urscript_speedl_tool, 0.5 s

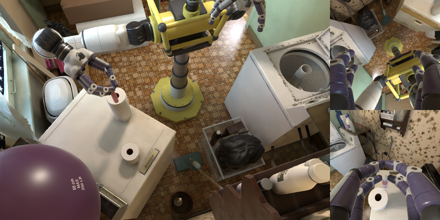R -260 983 564, 76 49 -42, -48 -1 -87, 0, tips 30 -11 234, 29 11 234, -29 20 234, -29 -22 234. L 346 845 858, 0 100 0, -98 0 18, 202, tips 29 117 235, 29 -117 235, -29 -117 235, -29 117 235. Camera 1452, 0 91 41, 100 0 0

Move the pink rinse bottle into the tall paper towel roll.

speedl(in_tool([-0.031, -0.064, -0.045, 0.03, 0.00, -0.02]), a=5) # right
rq_move(255) # right
set_thumb([0.000, 0.000, 0.000]) # right
set_index([0.000, 0.000, 0.000]) # right
set_middle([0.000, 0.000, 0.000]) # right
set_ring([0.000, 0.000, 0.000]) # right
speedl(in_tool([0.000, 0.000, 0.000, 0.00, 0.00, 0.00]), a=5) # left
rq_move(0) # left
set_thumb([0.000, 0.000, 0.000]) # left
set_index([0.000, 0.000, 0.000]) # left
set_middle([0.000, 0.000, 0.000]) # left
set_ring([0.000, 0.000, 0.000]) # left
